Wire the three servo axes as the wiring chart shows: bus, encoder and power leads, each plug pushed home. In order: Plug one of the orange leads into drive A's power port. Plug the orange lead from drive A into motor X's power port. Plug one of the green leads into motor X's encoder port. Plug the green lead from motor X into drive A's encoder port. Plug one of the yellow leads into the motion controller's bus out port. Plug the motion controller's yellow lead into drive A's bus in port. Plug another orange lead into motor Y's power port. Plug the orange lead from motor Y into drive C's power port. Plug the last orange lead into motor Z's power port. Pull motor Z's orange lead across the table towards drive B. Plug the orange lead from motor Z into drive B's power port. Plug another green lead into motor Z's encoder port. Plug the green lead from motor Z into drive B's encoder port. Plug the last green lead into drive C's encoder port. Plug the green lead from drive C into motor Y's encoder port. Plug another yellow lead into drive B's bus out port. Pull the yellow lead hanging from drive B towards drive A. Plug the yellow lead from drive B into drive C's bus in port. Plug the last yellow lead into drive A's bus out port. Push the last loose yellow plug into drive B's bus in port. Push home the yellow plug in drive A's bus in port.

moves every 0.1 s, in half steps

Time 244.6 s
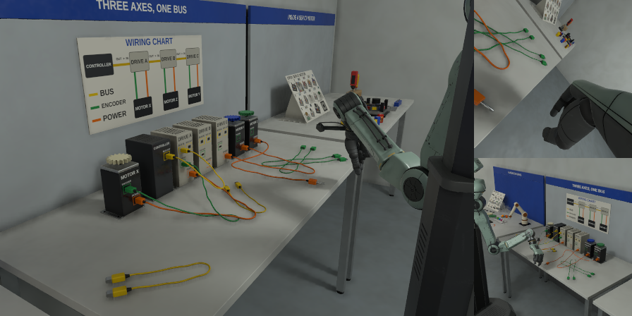C519 R603609551520598490546500589015t520532648i520580650m508552590r487549580e613585455

R501502504
hold
hold
hold
hold
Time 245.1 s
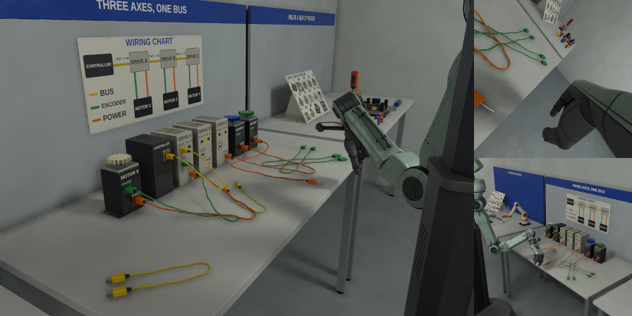C519 R603609551520597490546500589015t520532648i520580650m508552590r487549580e613585455

R497500503
R485498507498500495500
R470494512495498490500
R450496520491498484500
R435500527489498479500
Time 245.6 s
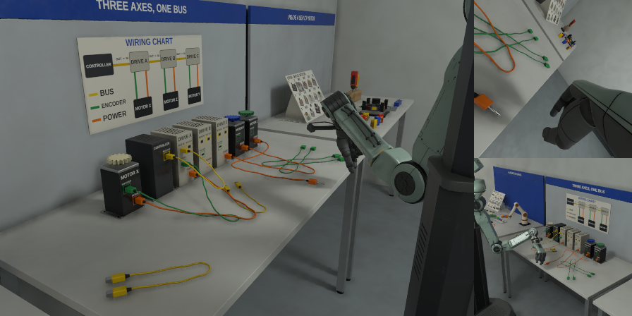C519 R597609554527595486546500589015t520532648i520580650m508552590r487549580e608583461

R429502531487498476500
R427502531487498476500
R430502530489498477500
R437504526490496479500
R442506524492496482500
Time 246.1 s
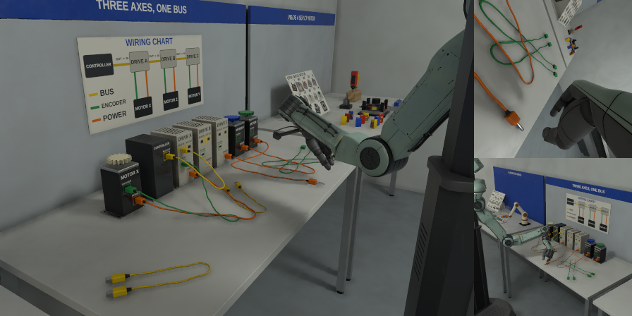C519 R579609562548584476544500590015t520532648i520580650m508552590r487549580e590572478

R447508523492498482500
R455512520493498485500
R460514517494498487500
R467518514495498492500
R476520508498498495500
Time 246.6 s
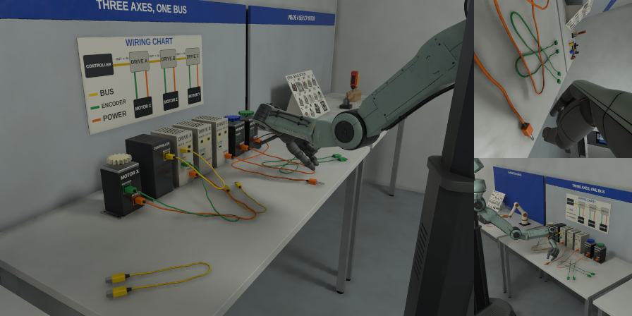C519 R567612567561574471543500590015t520532648i520580650m508552590r487549580e576558489

R488520504
R495510502500500500500
hold
hold
hold
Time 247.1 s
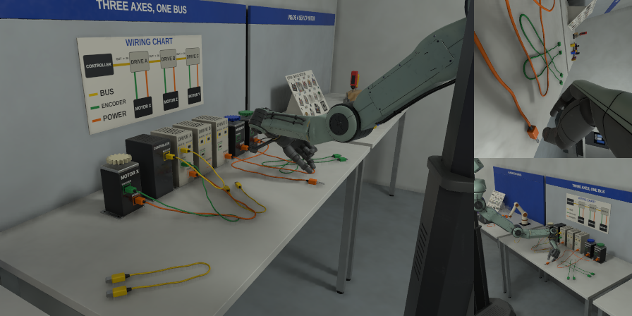C519 R565615568562573471543500590015t520532648i520580650m508552590r487549580e574555490

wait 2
R500500500
R499500502
hold
R500500500
hold
R501500498
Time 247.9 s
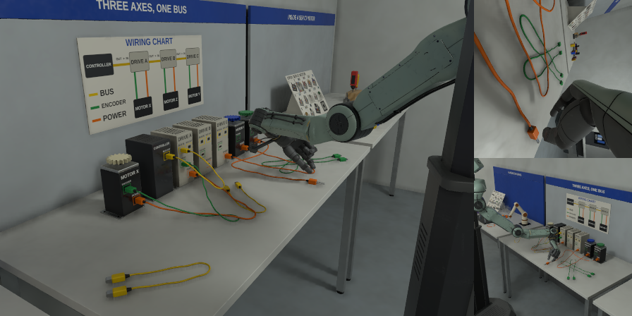C519 R565615568562573471543500590015t520532648i520580650m508552590r487549580e574555491

R500500489
R501502479500502500500
R501514475500504500500
R500528477500504500500
R499532485
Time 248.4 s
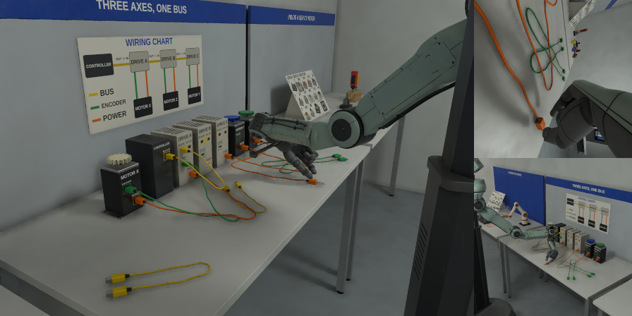C519 R565619562561573470545500589015t520532648i520580650m508552590r487549580e575558487

R501530492
R501524498
R501516498
R500508500
hold
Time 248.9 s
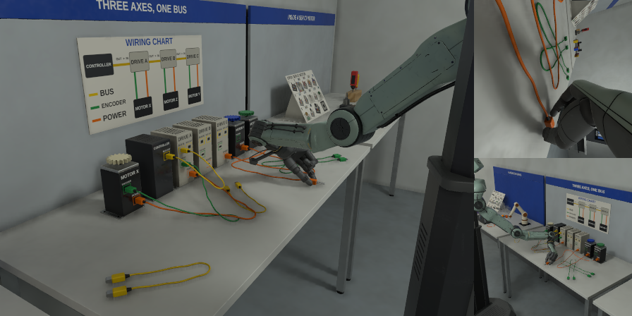C519 R565624562561573469545500589015t520532648i520580650m508552590r487549580e574557488

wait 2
Ri500499500
Rt500504500i501496500
hold
Ri501496500
Rt500503500i500496500
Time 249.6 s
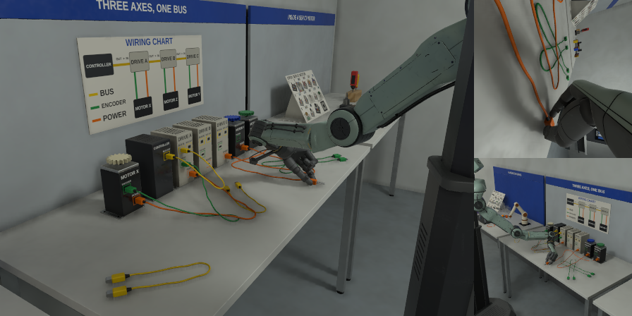C519 R565624562561573469545500589009t520536648i521576650m508552590r487549580e574557488

Rt500503500i500496500
Ri500495500
Rt499503500i500495500
Rt500503500i501495500
Ri501496499
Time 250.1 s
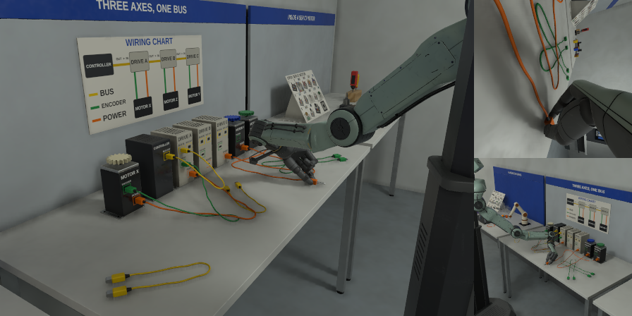C519 R565624562561573470545500589005t519538649i521571651m508552590r487549580e574557488

Rt501509497i502490496m500500497r500500497
Rt502515495i503484494m500499496r500500496
Rt501512496i501489496
Rt501506498i501494498m500500496r500500497
Rm500500496r500500497
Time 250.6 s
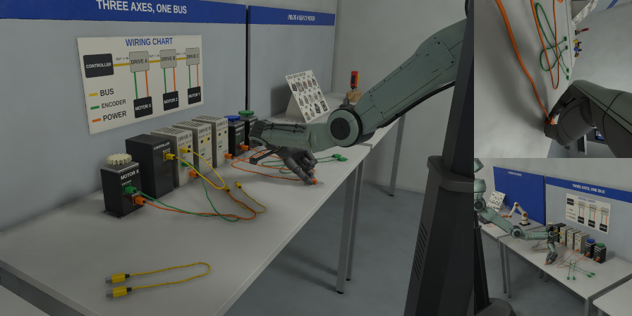C519 R565624562561573469545500589003t520539648i521570650m508552584r487549575e574557488

Rm500500496r500500497
Rm500500496r500501497
Rm500500496r500501497
hold
Rm500501497r500501497
